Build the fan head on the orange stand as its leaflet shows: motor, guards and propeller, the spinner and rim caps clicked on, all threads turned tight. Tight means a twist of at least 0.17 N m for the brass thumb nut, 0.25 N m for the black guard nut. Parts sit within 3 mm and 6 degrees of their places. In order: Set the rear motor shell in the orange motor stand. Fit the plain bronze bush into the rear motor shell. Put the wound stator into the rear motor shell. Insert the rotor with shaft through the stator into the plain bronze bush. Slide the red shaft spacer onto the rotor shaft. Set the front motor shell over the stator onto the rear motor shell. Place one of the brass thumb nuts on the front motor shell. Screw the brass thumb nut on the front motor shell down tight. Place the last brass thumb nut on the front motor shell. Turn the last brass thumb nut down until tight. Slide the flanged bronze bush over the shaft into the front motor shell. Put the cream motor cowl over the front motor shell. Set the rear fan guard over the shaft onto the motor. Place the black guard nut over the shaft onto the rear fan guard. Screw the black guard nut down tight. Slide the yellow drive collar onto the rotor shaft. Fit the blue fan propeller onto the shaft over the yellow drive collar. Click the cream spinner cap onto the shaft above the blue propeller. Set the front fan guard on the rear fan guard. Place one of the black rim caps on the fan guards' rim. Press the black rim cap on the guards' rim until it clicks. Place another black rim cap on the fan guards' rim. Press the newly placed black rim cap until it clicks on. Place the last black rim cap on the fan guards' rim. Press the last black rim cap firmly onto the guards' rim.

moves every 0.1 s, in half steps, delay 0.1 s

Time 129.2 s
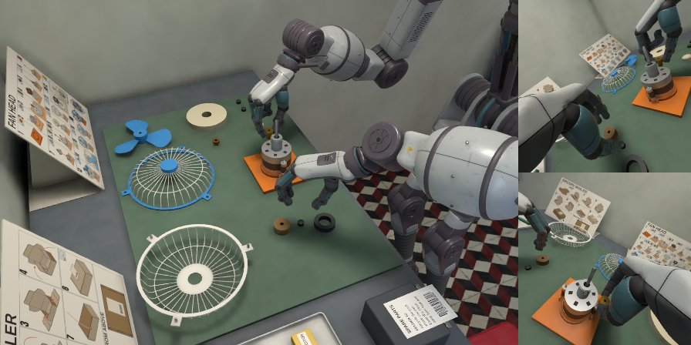C543 R501679495501599485411494455005t522541653i524577654m509556578e599683582 L521683431480598504596521484044t521474653i534410654m509410654e635601346

R504504488
hold
hold
R500504500
hold
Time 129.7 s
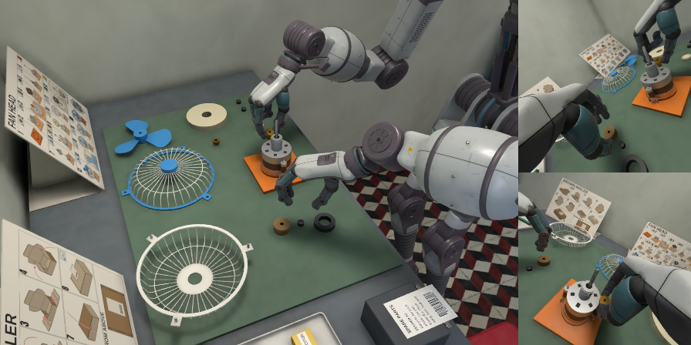C543 R502679494501599485411494455005t522541653i524577654m509556578e599683581 L521683431480598504596521484044t521474653i534410654m509410654e635601346

hold
R500496500
R498490499
hold
hold
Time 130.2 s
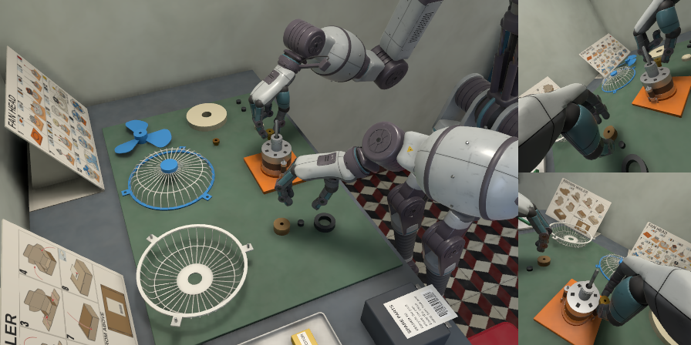C543 R502679494501599485411494455005t522541653i524577654m509556578e598683581 L521683431480598504596521484044t521474653i534410654m509410654e635601346

hold
R499500506496500498500
R496502512495500497500
R497504510
R500504504498500499500
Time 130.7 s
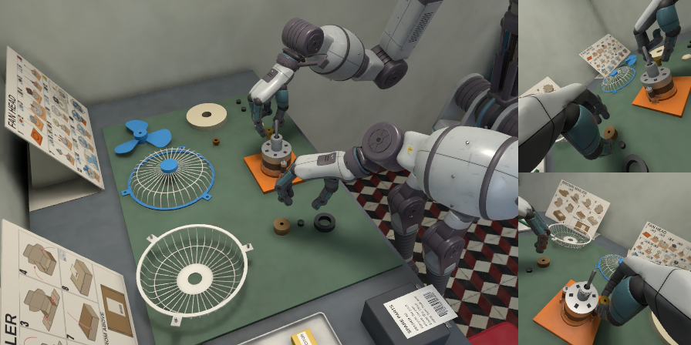C543 R501678495502599483411494455005t522541653i524577654m509556578e598683582 L521683431480598504596521484044t521474653i534410654m509410654e635601346

R500504500
R499502497
R502502496
hold
R504500502
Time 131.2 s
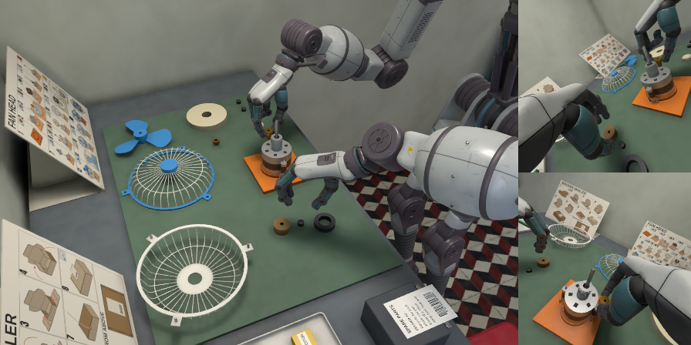C543 R501679495503598482411494455005t522541653i524577654m509556578e599683582 L521683431480598504596521484044t521474653i534410654m509410654e635601346

R503500504
R502500505
R498500504
R496500503
R495500502
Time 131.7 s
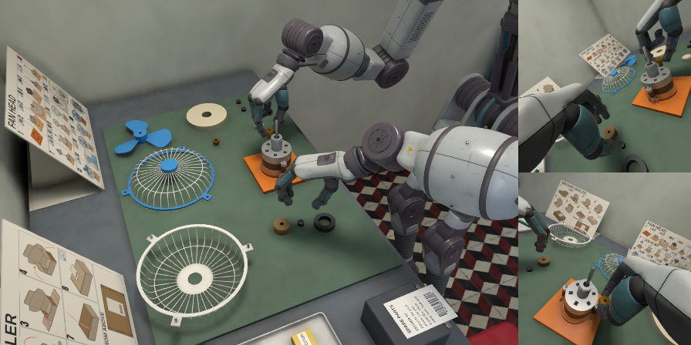C543 R501679495502598482411494455005t522541653i524577654m509556578e599683583 L521683431480598504596521484044t521474653i534410654m509410654e635601346

R495500497
R496500495
R501500494
R503500495
R505500496
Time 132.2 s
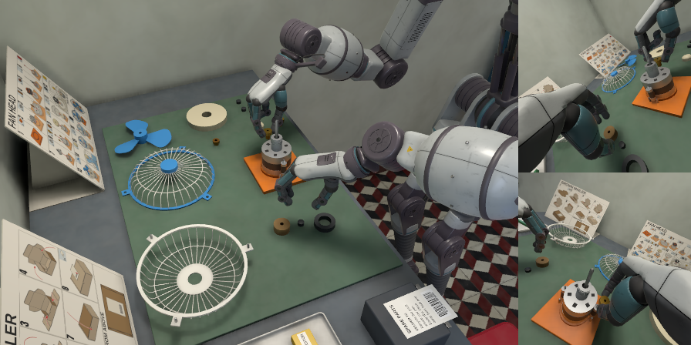C543 R500679495503598482411494455005t522541653i524577654m509556578e598683582 L521683431480598504596521484044t521474653i534410654m509410654e635601346

R504500500
R505500503
R504500505
R500500504
R496500503
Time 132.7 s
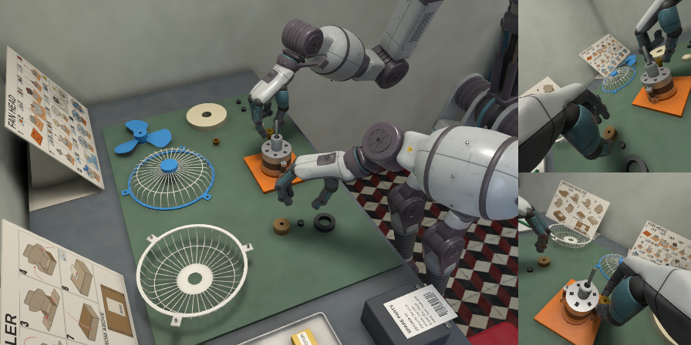C543 R502679495502598482411494455005t522541653i524577654m509556578e599683582 L521683431480598504596521484044t521474653i534410654m509410654e635601346

hold
R498502499
R501504494
R504504488
hold
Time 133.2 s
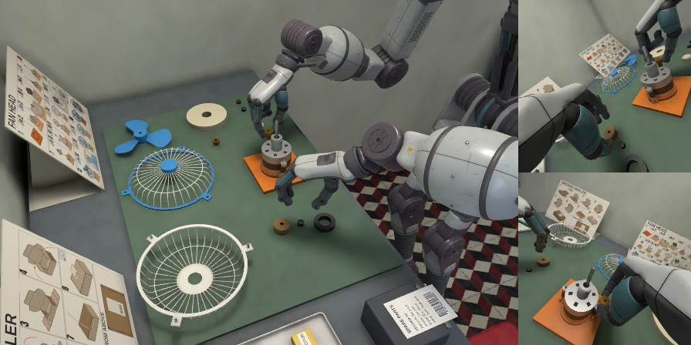C543 R501679495502598482411494455005t521541653i524577654m509556578e599683582 L521683431480598504596521484044t521474653i534410654m509410654e635601346

hold
hold
hold
R501500498
R500494500
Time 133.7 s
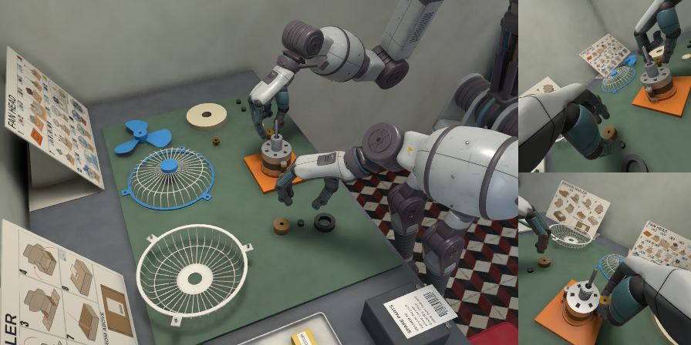C543 R501679494502598482411494455005t521541653i524577654m509556578e599683581 L521683431480598504596521484044t521474653i534410654m509410654e635601346

R500494500496500498500
R499496502491500495500
R499500502489500494500
R498500504489500494500
R499500502489500494500
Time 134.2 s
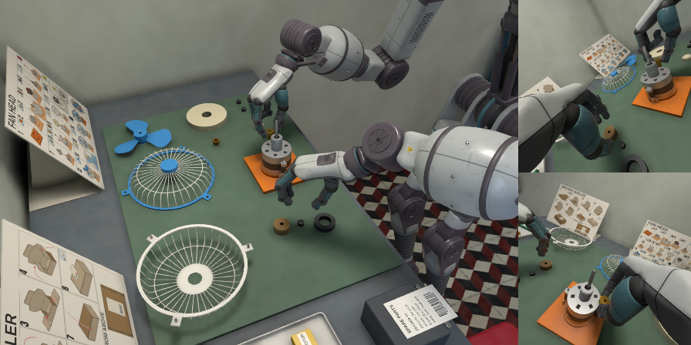C543 R501679494505597478411494455005t522541653i524577654m509556578e599683581 L521683431480598504596521484044t521474653i534410654m509410654e635601346

R499500502490500497500
R499500502494502499500
hold
hold
R500498500504500500500
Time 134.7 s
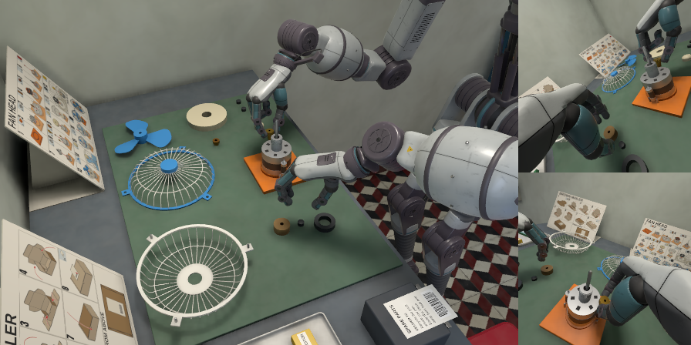C543 R501679494507596472410494456005t522541653i524577654m509556578e601683581 L521683431480598504596521484044t521474653i534410654m509410654e635601346

R501500498508498502500
R501498498510498503500
R501500498510500503500
R501500498510500503500
R502502496510500503500
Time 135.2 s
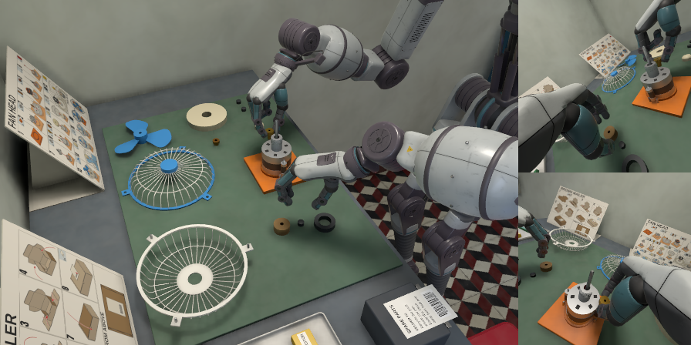C543 R501678494506597477411495455005t522541653i524577654m509556578e599683581 L521683431480598504596521484044t521474653i534410654m509410654e635601346

R502500496510500503500
R501498498507500504500
R501500498505500503500
R500500500
hold
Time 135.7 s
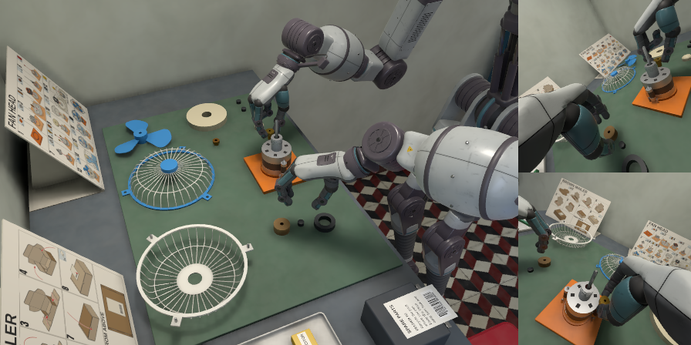C543 R502679494503599484411495455005t522541653i524577654m509556578e597683581 L521683431480598504596521484044t521474653i534410654m509410654e635601346

hold
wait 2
R500502500
R500504500
R500508500
hold
